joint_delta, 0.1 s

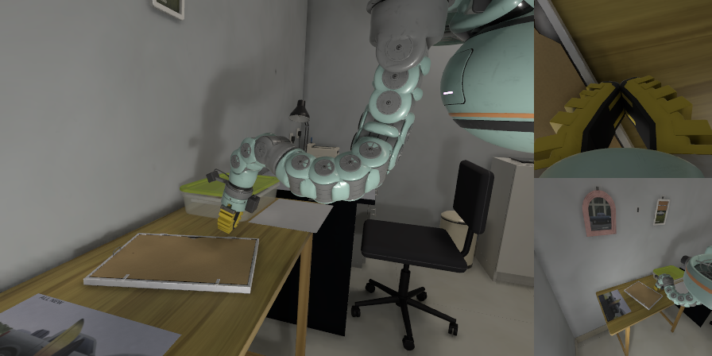R joints 10 4 -24 28 -51 -32 -26, 620 -15 40, 31 -10 -94, -4 -99 10, 0. Torso joints 567. Camera 284 684 327, 31 -93 -20, -95 -32 3

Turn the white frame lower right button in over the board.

R508497500498506505501500
